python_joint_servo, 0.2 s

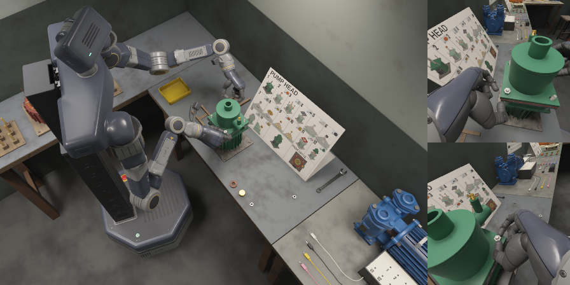R joints 84 13 -124 121 -38 -81 117, 456 -119 172, 66 35 -67, 47 -88 1, 2, tips 16 35 105, 19 59 108, 7 45 62, -10 42 56, -22 42 51. L joints 19 48 -38 66 73 -83 -14, 529 26 176, -42 -39 -82, -69 73 0, 14, tips 17 -27 107, 18 -67 108, 6 -44 74, -10 -40 66, -21 -39 59. Torso joints 574. Base. Camera 186 -902 1466, 14 50 -86, 95 -31 -3
right.servo_j([1.467, 0.224, -2.164, 2.104, -0.663, -1.414, 2.043])
right.gripper.move(0.002)
right.move_thumb(0.016, 0.035, 0.105)
right.move_index(0.019, 0.059, 0.108)
right.move_middle(0.007, 0.045, 0.062)
right.move_ring(-0.010, 0.042, 0.056)
right.move_little(-0.022, 0.042, 0.051)
left.servo_j([0.330, 0.838, -0.668, 1.152, 1.273, -1.455, -0.243])
left.gripper.move(0.014)
left.move_thumb(0.017, -0.027, 0.107)
left.move_index(0.018, -0.067, 0.108)
left.move_middle(0.006, -0.044, 0.074)
left.move_ring(-0.010, -0.040, 0.066)
left.move_little(-0.021, -0.039, 0.059)
torso.move(0.574)
base.move(0.000, 0.000, 0.000)

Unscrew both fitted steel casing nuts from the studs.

right.servo_j([1.456, 0.152, -2.132, 2.071, -0.716, -1.432, 2.029])
right.gripper.move(0.000)
right.move_thumb(0.022, 0.059, 0.090)
right.move_index(0.024, 0.035, 0.088)
right.move_ring(-0.010, 0.043, 0.056)
left.servo_j([0.328, 0.840, -0.668, 1.145, 1.274, -1.454, -0.246])
left.move_thumb(0.018, -0.027, 0.107)
left.move_middle(0.006, -0.044, 0.073)
left.move_ring(-0.010, -0.040, 0.065)
